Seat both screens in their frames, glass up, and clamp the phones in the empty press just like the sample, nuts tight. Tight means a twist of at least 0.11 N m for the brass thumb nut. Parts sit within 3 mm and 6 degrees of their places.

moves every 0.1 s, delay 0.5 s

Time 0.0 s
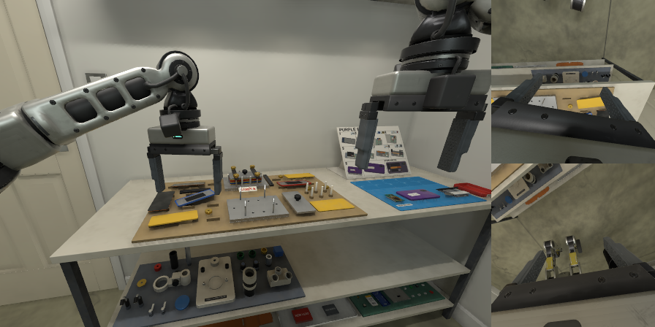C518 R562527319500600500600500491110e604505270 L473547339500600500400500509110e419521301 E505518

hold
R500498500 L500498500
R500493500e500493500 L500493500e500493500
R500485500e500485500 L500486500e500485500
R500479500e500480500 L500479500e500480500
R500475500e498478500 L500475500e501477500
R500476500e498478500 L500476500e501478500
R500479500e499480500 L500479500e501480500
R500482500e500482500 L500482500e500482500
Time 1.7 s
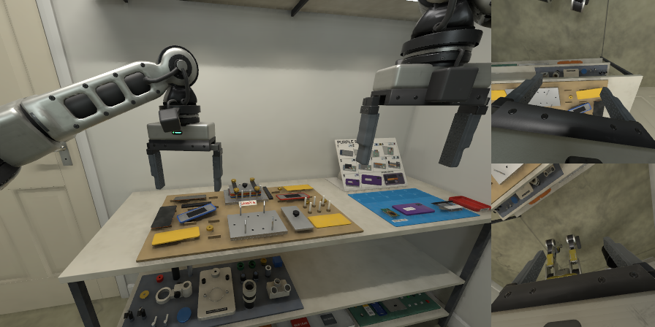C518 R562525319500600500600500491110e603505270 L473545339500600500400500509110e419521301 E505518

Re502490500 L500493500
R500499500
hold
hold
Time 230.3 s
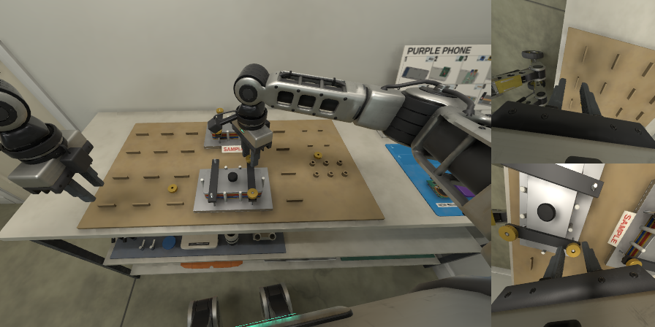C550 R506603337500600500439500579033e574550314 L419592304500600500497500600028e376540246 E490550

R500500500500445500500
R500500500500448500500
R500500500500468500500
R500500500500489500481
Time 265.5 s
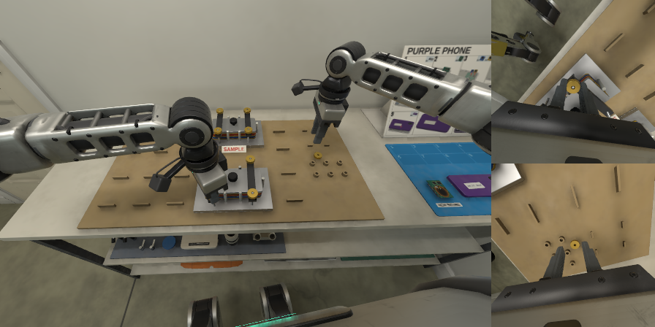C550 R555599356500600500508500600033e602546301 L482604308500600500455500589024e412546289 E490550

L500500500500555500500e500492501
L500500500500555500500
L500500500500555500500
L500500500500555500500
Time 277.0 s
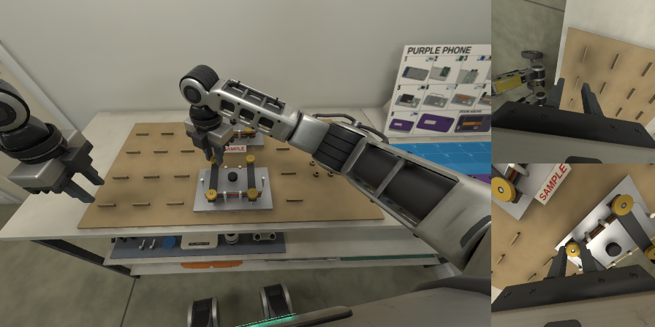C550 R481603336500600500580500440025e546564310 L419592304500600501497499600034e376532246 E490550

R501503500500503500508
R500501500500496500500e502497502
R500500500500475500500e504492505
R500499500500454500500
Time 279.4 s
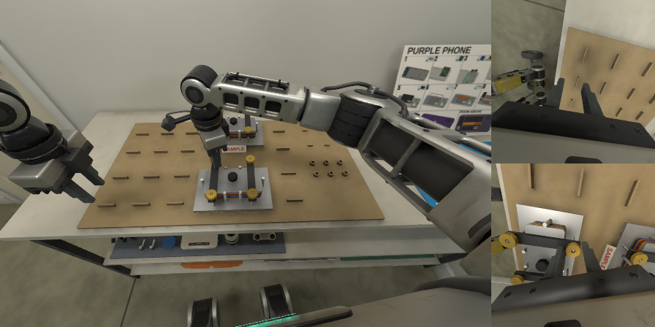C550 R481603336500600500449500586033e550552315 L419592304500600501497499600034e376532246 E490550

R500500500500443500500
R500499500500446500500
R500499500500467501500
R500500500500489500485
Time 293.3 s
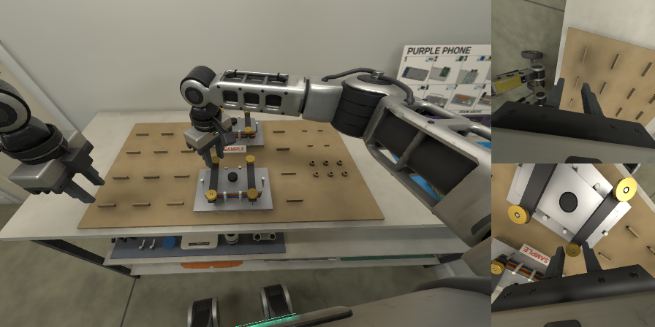C550 R481604336500600500438500421024e550546316 L419593304500600501497499600034e376532246 E490550

R500500500500524500500
R500500500500547500500
R500500500500555500500e500501500
R500500500500555500500
R500500500500555500500
R500500500500555500500
R500500500500555500500
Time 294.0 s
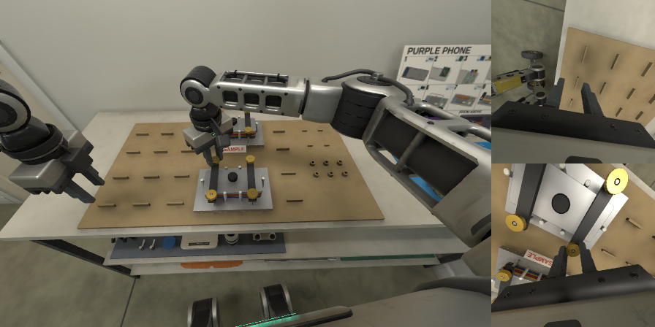C550 R481604336500600500421500439023e550547316 L419593304500600501497499600034e376532246 E490550

R500500500500556500500
R500500500500556500500e500504499
R500500500500555500500
R500500500500555500500
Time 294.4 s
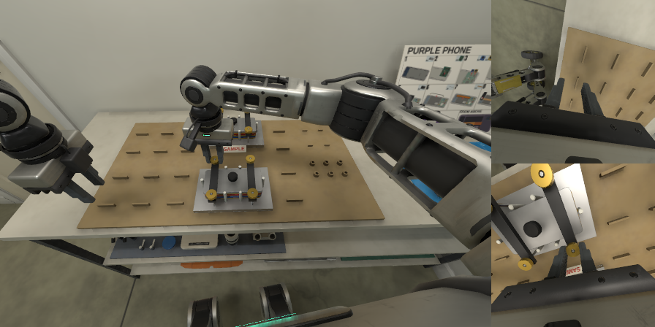C550 R481604336500600500402500518023e550548316 L419592304500600501497499600034e376532246 E490550

R500500500500555500500
R500500500500555500500
R500500500500555500500e499504499
R500500500500556500500
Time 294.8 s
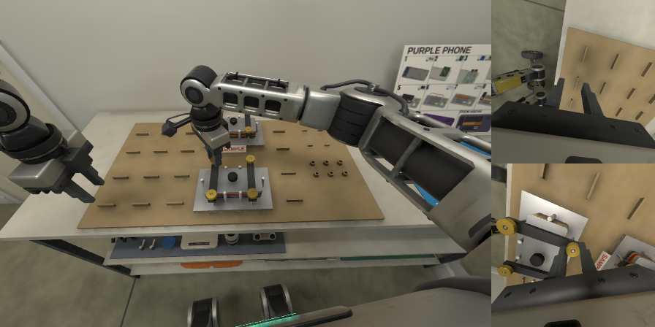C550 R481604336500600500440500580023e550551315 L419592304500600501497499600034e376532246 E490550

R500500500500556500500
R500500500500555500500
R500500500500555500500
R500500500500555500500e499507497
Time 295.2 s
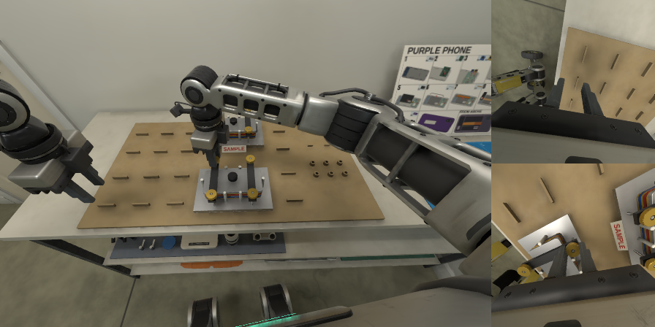C550 R481604336500600500530500596023e549554314 L419592304500600501497499600034e376532246 E490550

R500500500500555500500
R500500500500556500500
R500500500500556500500
R500500500500555500500e498508496
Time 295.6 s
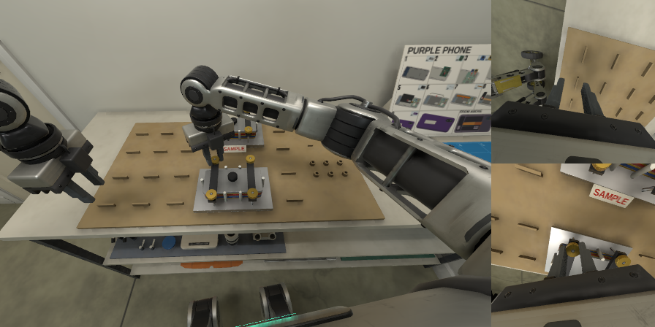C550 R481604336500600500591500541023e549557313 L419592304500600501497499600034e376532246 E490550

R500500500500555500500
R500500500500556500500
R500500500500552500500
R500500500500532500500
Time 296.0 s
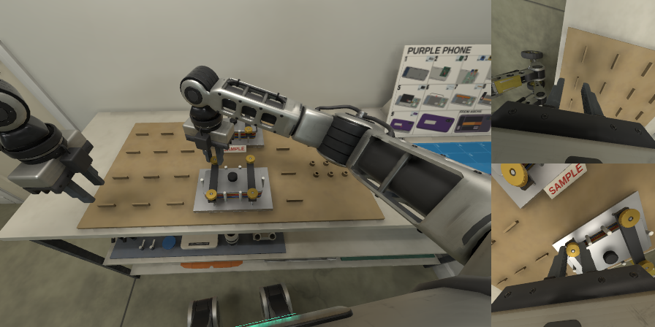C550 R481604336500600500591500459023e548561312 L419592304500600501497499600034e376532246 E490550

hold
hold
hold
R500500500500500500515
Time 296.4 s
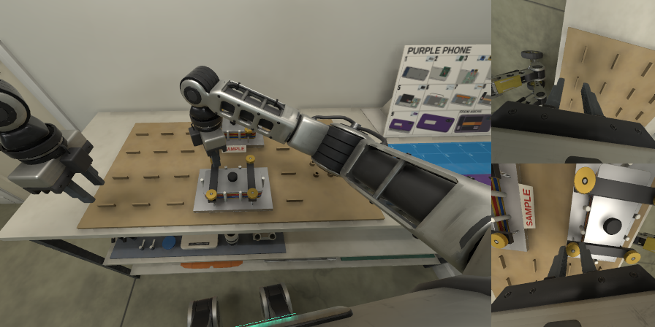C550 R481604336500600500530500405023e546565310 L419592304500600501497499600034e376532246 E490550

R500500500500500500510
hold
hold
R500499500500496500506e502496502
R500497500500489500500e503494503
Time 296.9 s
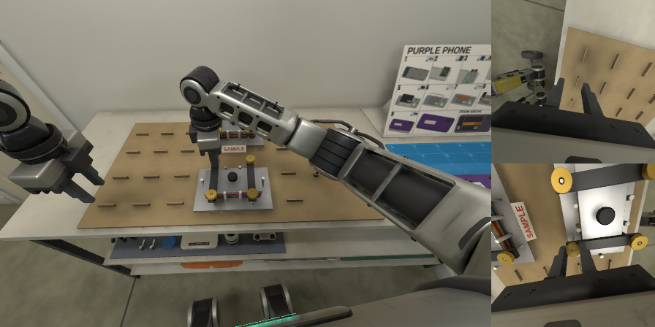C550 R481604336500600500512500401023e545567308 L419592304500600501497499600034e376532246 E490550

R500494500500477500500
R500490500500462500500e505483509
R501487499500452500500e508477511
R502487498500448500500e507481508
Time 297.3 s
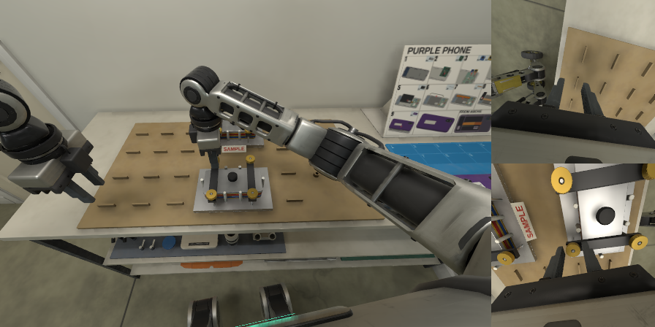C550 R481604336500600500512500401033e545567309 L419592304500600501497499600034e376532246 E490550

R505491494500446500500e509489505
R510495490499445500500e514493504
R513498487499445500500
R515499485500445500500
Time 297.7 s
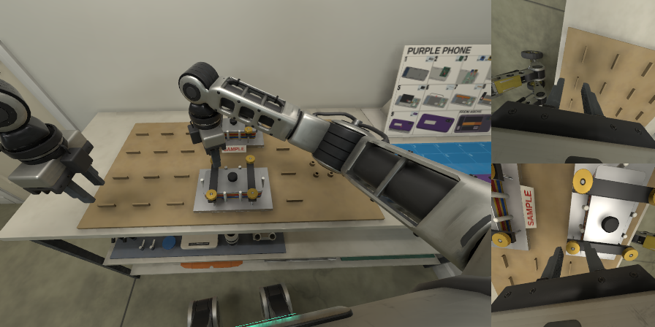C550 R481601336500600500546500411039e546562311 L419592304500600501497499600034e376532246 E490550

R515500484500445500500
R515500484500445500500
R515500484500446499500
R515500484500446499500e518492501
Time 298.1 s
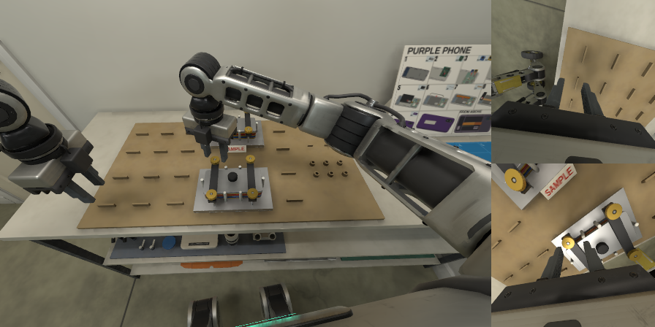C550 R483597334500600500596500473039e551556314 L419592304500600501497499600034e376532246 E490550

R515500484499445500500
R515500484499445500500
R515500485500445500500
R515500485500445500500
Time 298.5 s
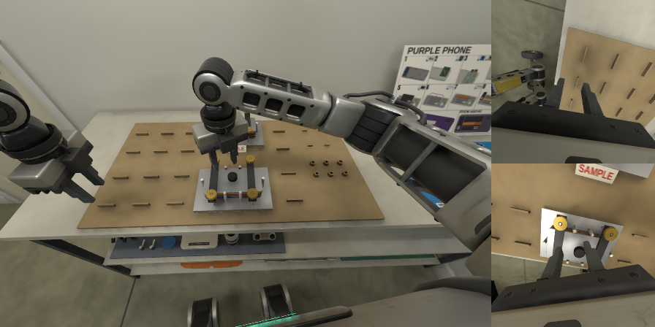C550 R490597327499600500584500554039e560555314 L419592304500600501497499600034e376532246 E490550

R515500484500445499500
R515500484500445499500
R514501486500446500500
R511503489500446500500
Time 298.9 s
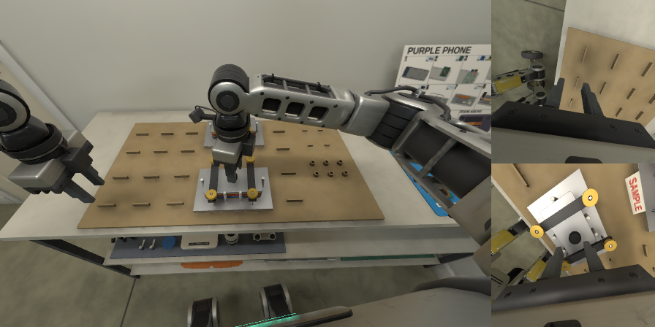C550 R496597319500600500516500599039e568553314 L419592304500600501497499600034e376532246 E490550

R507505493500445500500
R503507496500445500500
R501509499500446500500e502496500
R500511500500448500500e500495501
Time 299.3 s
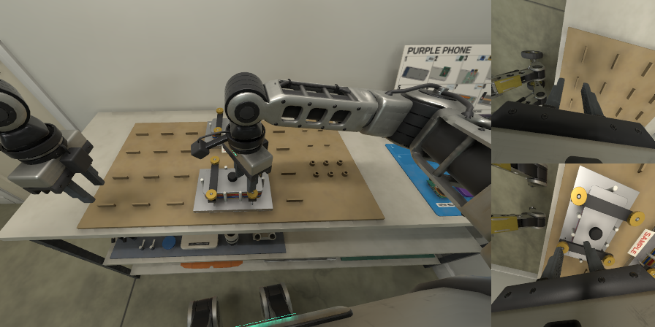C550 R503597312500600500437500577039e575551313 L419592304500600501497499600034e376532246 E490550

R500510501500458500500
R500507500500471500500
R500503500500484500500
R500501500500494500500
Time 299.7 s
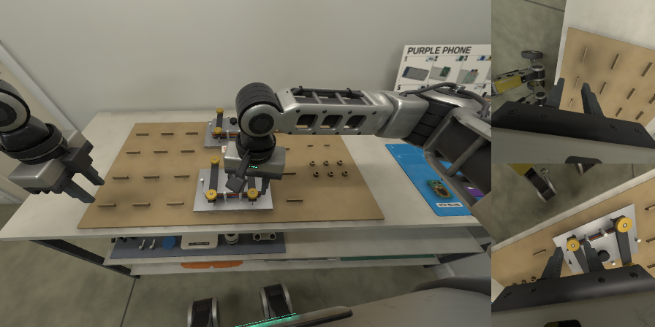C550 R507599309500600500400500505039e579550312 L419592304500600501497499600034e376532246 E490550

R500500500500499500479
hold
hold
hold
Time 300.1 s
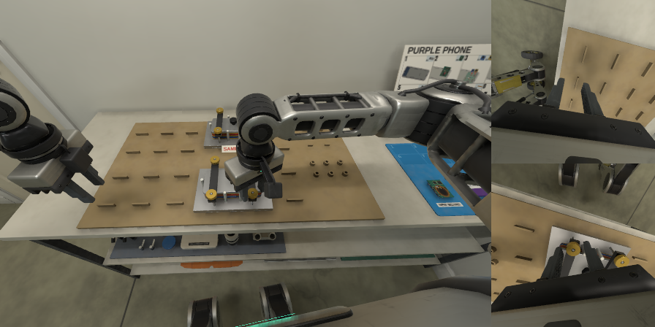C550 R507603309500600500417500445039e579548313 L419592304500600501497499600034e376532246 E490550

R500500500500500500493
hold
hold
R500500500500524500500
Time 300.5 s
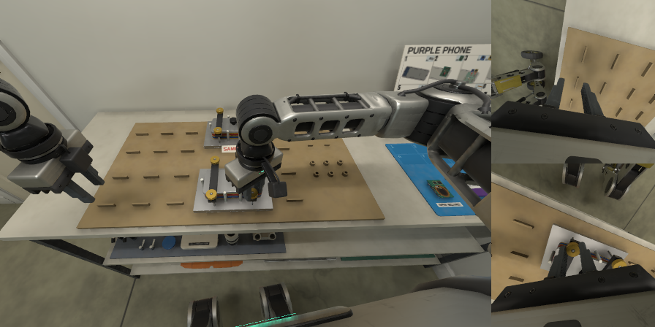C550 R507603309500600500420500440023e579548313 L419592304500600501497499600034e376532246 E490550

R500500500500549500500
R500500500500558500500
R500500500500558500500
R500500500500558500500
R500500500500559500500
R500500500500559500500
R500500500500558500500
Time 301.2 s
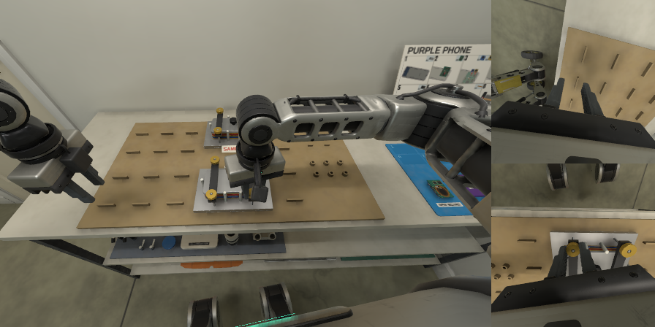C550 R507603309500600500401500483023e579550312 L419592304500600501497499600034e376532246 E490550

R500500500500558500500e500506498
R500500500500559500500
R500500500500559500500
R500500500500558500500
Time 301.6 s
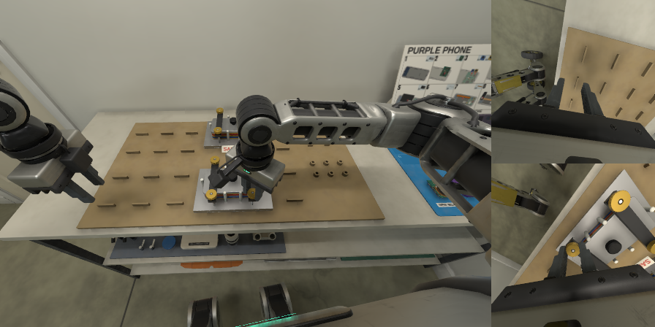C550 R507603309500600500425500567023e579554311 L419592304500600501497499600034e376532246 E490550

R500500500500558500500e500500500
R500500500500559500500
R500500500500559500500e500503499
R500500500500558500500e501497501
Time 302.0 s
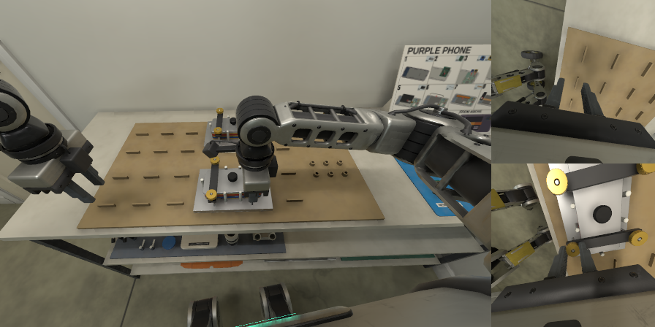C550 R507603309500600500505500600023e578558310 L419592304500600501497499600034e376532246 E490550

R500500500500558500500
R500500500500559500500e500503499
R500500500500559500500e501497501
R500500500500558500500
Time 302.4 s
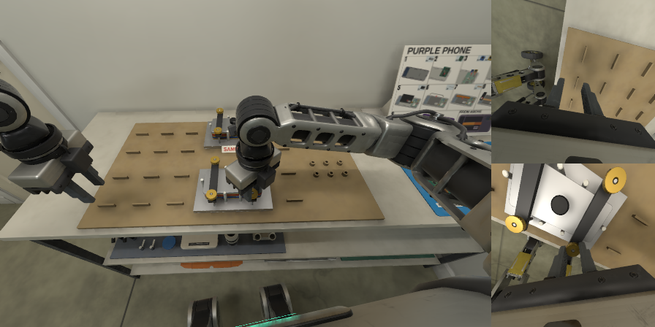C550 R507604309500600500581500559023e578560309 L419592304500600501497499600034e376532246 E490550

R500500500500558500500e500506498
R500500500500555500500
R500500500500534500500
R500500500500512500500
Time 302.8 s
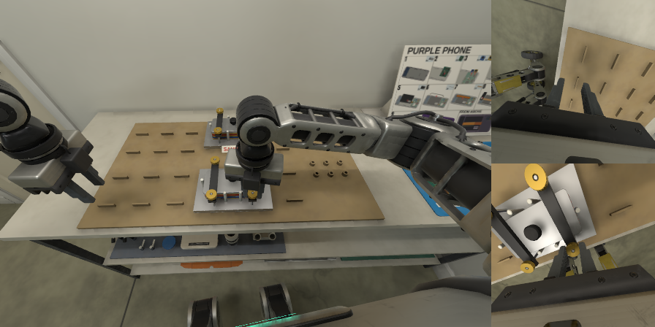C550 R507604309500600500597500474023e578560309 L419592304500600501497499600034e376532246 E490550

hold
hold
R500500500500500500515
R500500500500500500510
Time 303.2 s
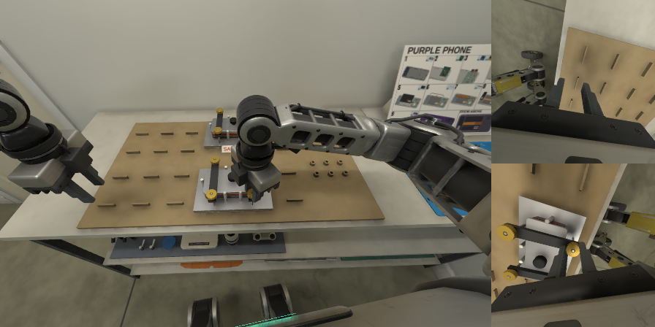C550 R507603309500600500547500412023e577562309 L419592304500600501497499600034e376532246 E490550

hold
hold
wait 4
R500500500500498500506
R500498500500492500500
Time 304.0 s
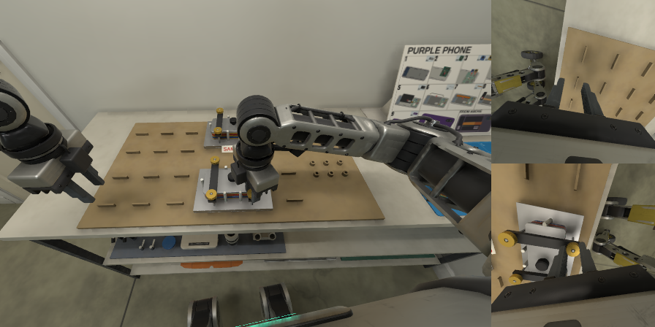C550 R507603309500600500543500410023e577563308 L419592304500600501497499600034e376532246 E490550

R500495500500484500500
R500491500500469500500
R500488500500456500500e502475509
R498488500500449500500e500471510
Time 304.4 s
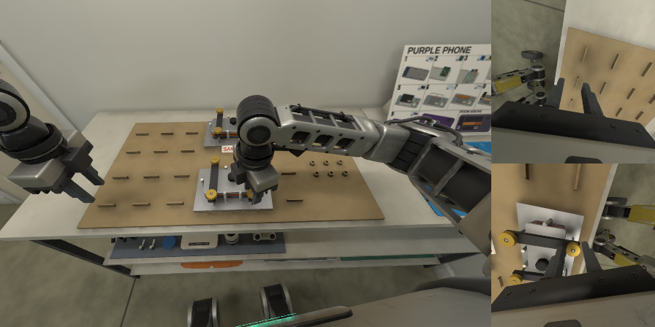C550 R507603309500600500543500410033e577563308 L419592304500600501497499600034e376532246 E490550

R495489500500446500500
R490493499500445500500
R487497499500445500500
R485499500500445500500
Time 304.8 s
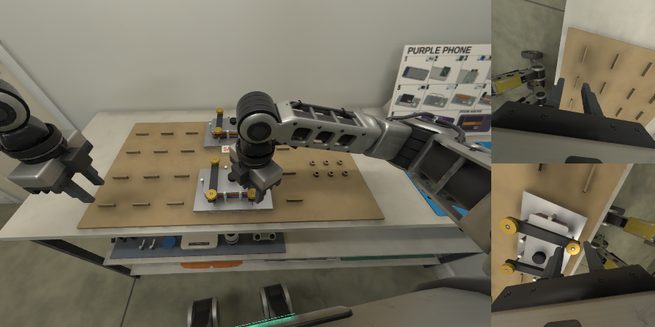C550 R507601309500600500566500425039e577560309 L419592304500600501497499600034e376532246 E490550

R484500500500445500500
R484500500500445500500
R484500499500445500500e484492504
R484500499500445500500e485491504
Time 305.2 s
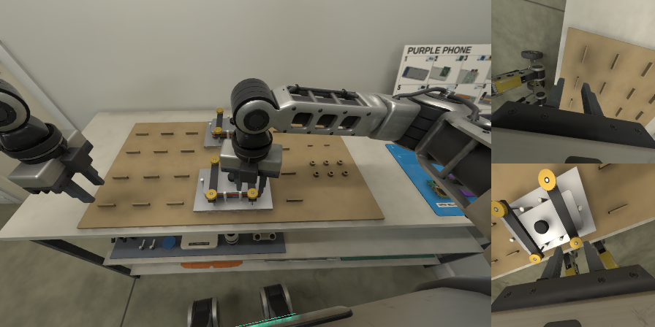C550 R504597309500600500600500496039e576552313 L419592304499600501497499600034e376532246 E490550

R485500500500445500500e484493503
R485500500500445500500e486493503
R484500499500445500500
R484500499500445500500
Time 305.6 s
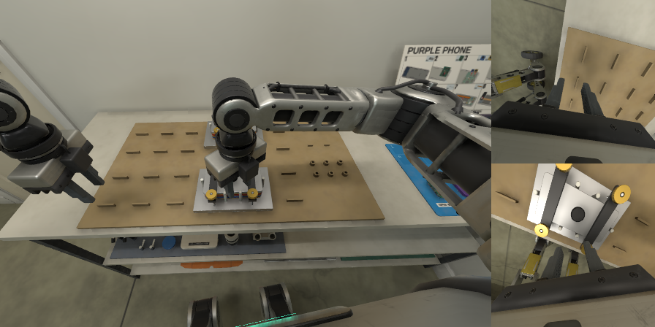C550 R497597309500600500569500572039e569549315 L419592304500600501497499600034e376532246 E490550

R485500499500445501500
R486501500500445501500
R488503500500445500500
R493506500500445500500
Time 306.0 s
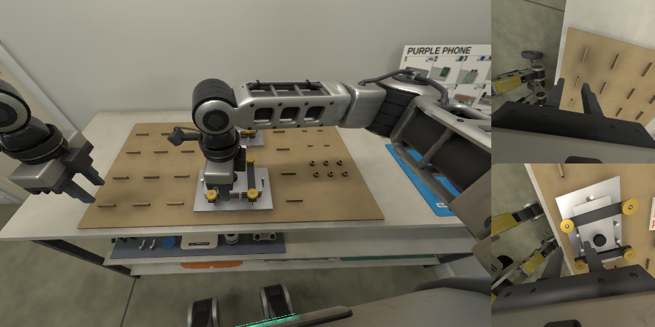C550 R491597308500600500492500600039e562546316 L419592304499600501497499600034e376532246 E490550

R497508500500445500500e497498500
R499510500500447501500
R499511500500451501500
R501510500500464500500
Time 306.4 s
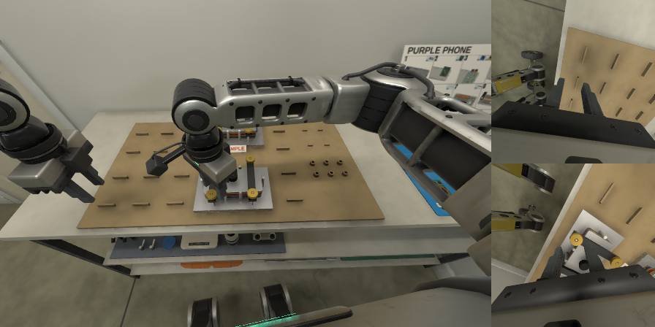C550 R484597308500600500420500561039e555544317 L419592304499600501497499600034e376532246 E490550

R500506500500477500500
R500503499500489500500
R500501499500497500479
hold
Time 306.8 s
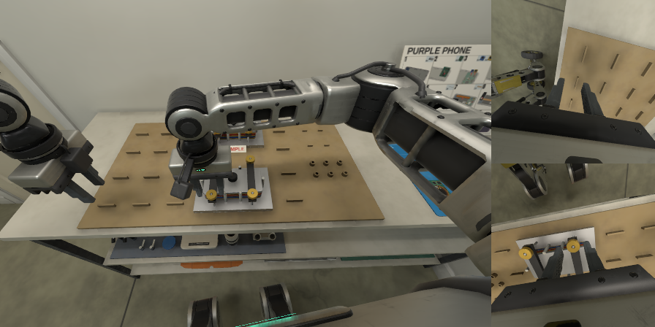C550 R482600308500600499402500482039e553544317 L419592304500600501497499600034e376532246 E490550

hold
R500499500
hold
R500499500500500500493
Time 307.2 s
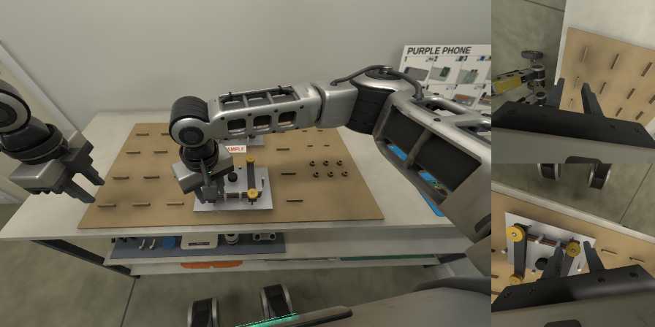C550 R482604308500600500416500446039e553545317 L419593304500600501497499600034e376532246 E490550

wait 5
R500498500
hold
hold
R500498500500524500500
R500498500500548500500
R500498500500556500500
R500498500500557500500
R500498500501557500500
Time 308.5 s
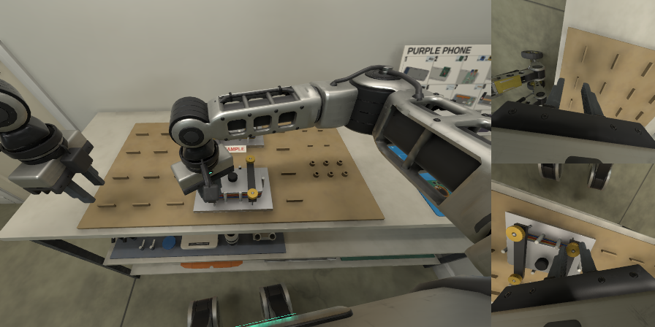C550 R482604308500600500416500446023e553545316 L419593304500600501497499600034e376532246 E490550

R500499500500556500500
R501499500500556500500
R501499500500557500500
R501499500500557500500
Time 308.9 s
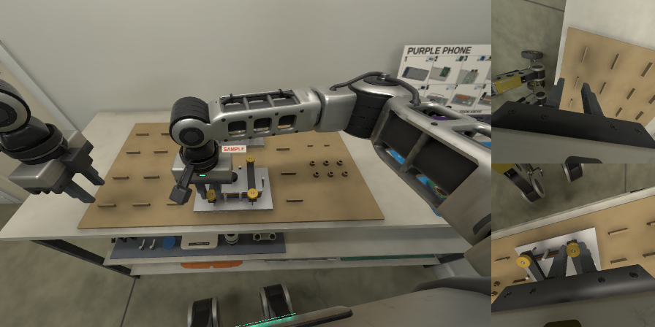C550 R482604308500600499400500500023e553547316 L419592304500600501497499600034e376532246 E490550

R501499500500557500500
R501499500500557500500
R501499500500557500500e499506498
R501499499500557500500
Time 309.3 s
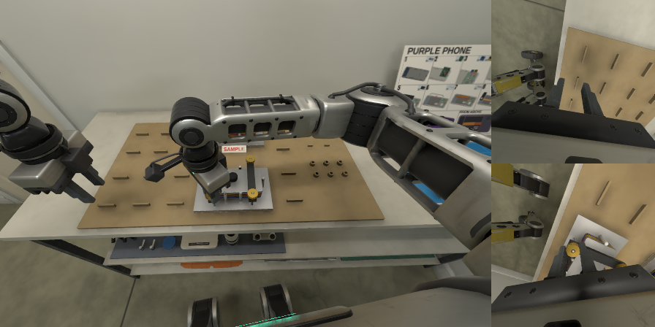C550 R482604308500600500444500583023e554551315 L419593304500600501497499600034e376532246 E490550

R501499499500557500500
R501499499500556500500
R501499499500556500500e500503499
R501499499499557500500e500497501
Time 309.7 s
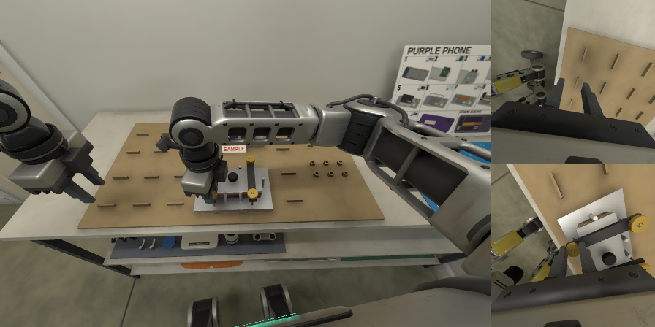C550 R482604308500600500516500599023e553556314 L419593304500600501497499600034e376532246 E490550

R501499499499557500500
R500499499500556500500e500498501
R500499499500556500500
R500499499500557500500e499505498
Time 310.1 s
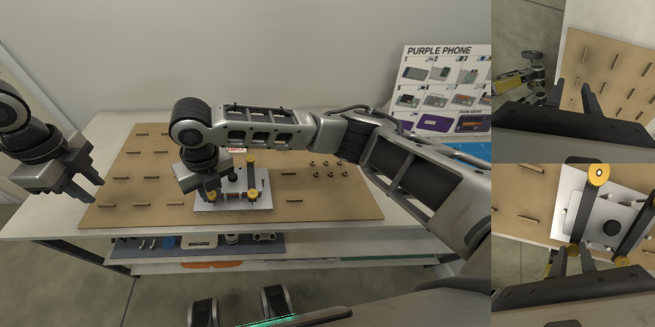C550 R482604308500600500586500551023e553560312 L419593304500600501497499600034e376532246 E490550

R500499499500553500500
R500499499500533500500
hold
hold
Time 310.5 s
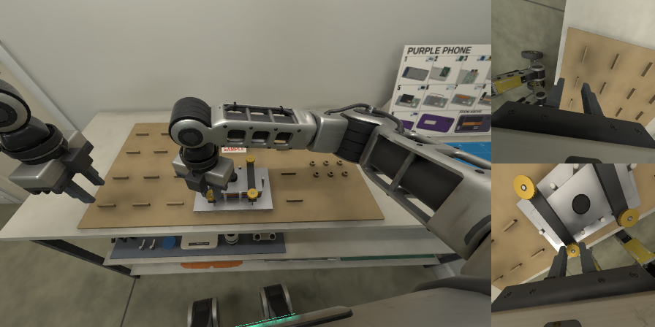C550 R482604308500600500591500458023e553559313 L419592304500600501497499600034e376532246 E490550

R500499499500500500500
hold
hold
R500499499500500500514
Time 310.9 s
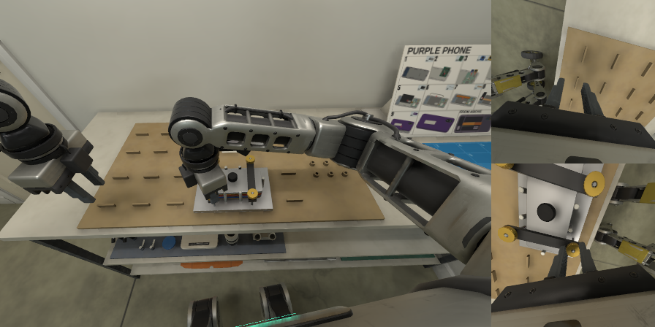C550 R482604308500600500549500413023e552562311 L419592304500600501497499600034e376532246 E490550

R500499499500500500510
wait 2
R500499501500496500506
R500497500500489500500
R500494500500478500500
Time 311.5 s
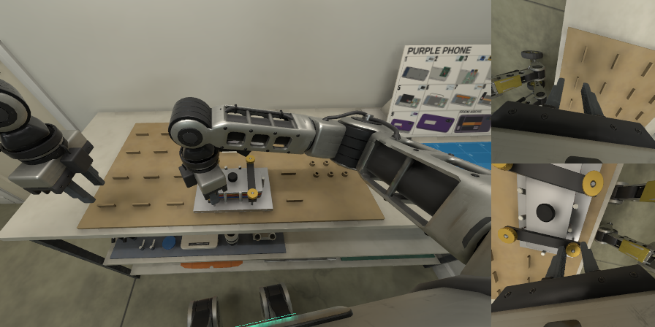C550 R482604308500600500549500413028e552562311 L419593304500600501497499600034e376532246 E490550

R500490500500464500500
R501488501500454500500
R502488502500449500500e502483506
R505491506500447500500e506483506
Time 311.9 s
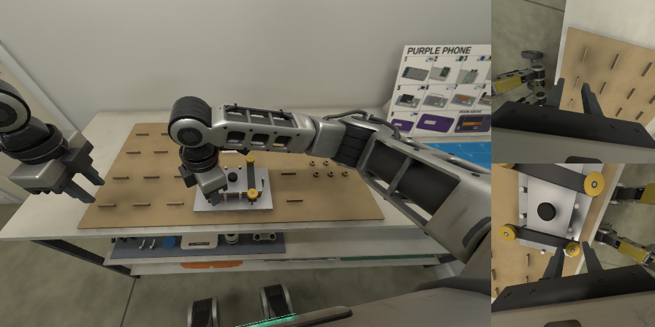C550 R482603308500600500553500415039e552562312 L419593304500600501497499600034e376532246 E490550

R509495511500447500500e510487504
R512498515500447500500e514489503
R514499516500447500500
R514500517500447499500
